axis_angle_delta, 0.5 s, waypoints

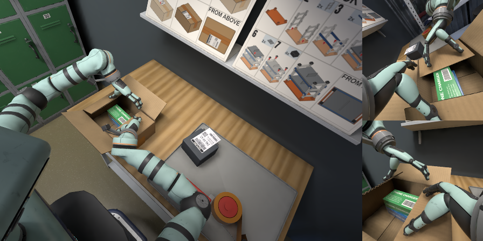R 449 197 113, 1 71 -71, 100 -1 1, 81, tips 13 -10 103, 18 89 104, 3 89 105. L 511 271 129, -15 -7 -99, -35 94 -2, 81, tips 13 31 89, 18 -110 90, 4 -111 91. Base. Camera 214 -205 793, 50 30 -82, 64 -76 11

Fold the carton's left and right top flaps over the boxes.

right position: -4.5 -1.1 3.7; rotation: 0.37 0.13 0.92 2.6; thumb: 0.0 0.0 0.0; index: 0.1 0.0 0.1; middle: -0.1 0.0 0.0
left position: -0.4 -1.2 -3.8; rotation: 0.37 -0.27 -0.89 3.5; thumb: 0.0 0.0 0.0; index: 0.0 0.0 0.0; middle: -0.1 0.0 0.0
base: 0.0 0.0 0.0
